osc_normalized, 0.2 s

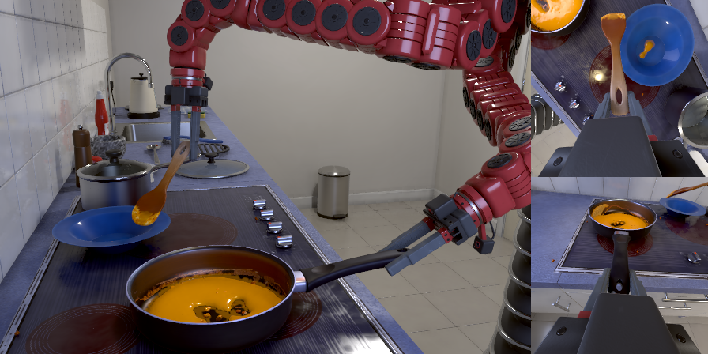R 130 529 978, 62 57 -53, 68 -73 0, 33. L 592 488 1092, -4 17 -98, 96 28 1, 29. Camera -95 1245 1315, 52 -81 -26, -84 -54 0

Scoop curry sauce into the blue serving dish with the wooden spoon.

[0.000, 0.000, 0.000, 0.000, 0.000, 0.000, 0.29, -0.146, 0.152, -0.011, 0.007, 0.003, 0.220, 1.00]
